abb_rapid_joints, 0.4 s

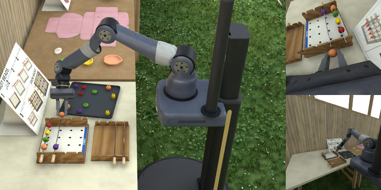R joints 14 78 53 47 71 -128, 630 19 52, 0 71 -71, 100 0 0, 26. Torso joints 590. Base. Camera 316 1633 1376, -4 -80 -60, -100 3 2
MoveAbsJ [13.7,77.7,52.7,46.7,70.6,-128.2], vmax, fine, tool0;
g_MoveTo 26.0;
Set_torso [590.2];
Set_base [0.0,0.0,0.0];

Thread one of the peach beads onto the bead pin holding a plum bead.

MoveAbsJ [12.7,77.3,53.7,47.3,69.7,-128.1], vmax, fine, tool0;
g_MoveTo 0.0;
Set_base [0.1,-0.1,0.0];
